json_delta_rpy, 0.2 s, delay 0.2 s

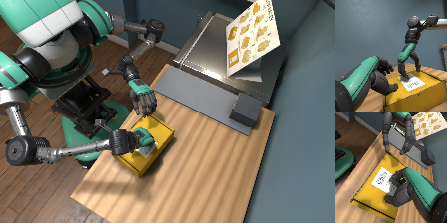R 577 -89 961, 0 -17 -99, 1 99 -17, 43, tips 15 20 125, 21 80 126, 5 77 127, -13 75 122, -28 77 109. L 515 16 1006, 54 -51 -67, -77 2 -64, 39, tips 15 -20 125, 21 -74 126, 4 -74 125, -12 -74 122, -27 -77 109. Base. Camera 792 -258 1724, -24 42 -87, 80 59 6

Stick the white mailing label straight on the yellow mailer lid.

{"right": {"position": {"x": -0.2, "y": -0.2, "z": -3.4}, "grip": 0.41}, "left": {"position": {"x": 6.7, "y": 19.4, "z": 5.8}, "rotation": {"roll": 1.8, "pitch": -0.2, "yaw": -0.3}, "grip": 0.53, "thumb": {"thumb_x": -0.1, "thumb_y": 3.2, "thumb_z": 0.0}, "index": {"index_x": 0.0, "index_y": -2.0, "index_z": 0.0}, "middle": {"middle_x": 0.0, "middle_y": -2.1, "middle_z": 0.0}, "ring": {"ring_x": 0.0, "ring_y": -2.0, "ring_z": 0.0}, "little": {"little_x": 0.0, "little_y": -2.0, "little_z": 0.0}}, "base": {"forward": -0.3, "left": -0.1, "turn_left": 0.0}}
